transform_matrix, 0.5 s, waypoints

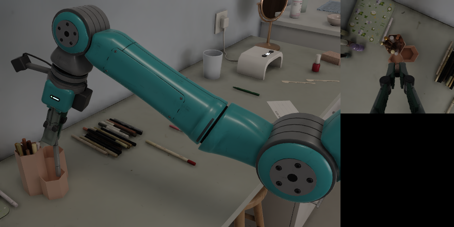R 1056 252 144, 32 22 -92, 50 -87 -3, 8. Camera 483 538 533, 58 -65 -50, -74 -67 0
matrix: 0.807 0.499 0.315 1.056 0.452 -0.866 0.215 0.252 0.381 -0.031 -0.924 0.144; gripper: 0.008

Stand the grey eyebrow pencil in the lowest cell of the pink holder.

matrix: 0.807 0.498 0.318 1.054 0.450 -0.867 0.216 0.249 0.383 -0.032 -0.923 0.107; gripper: 0.000
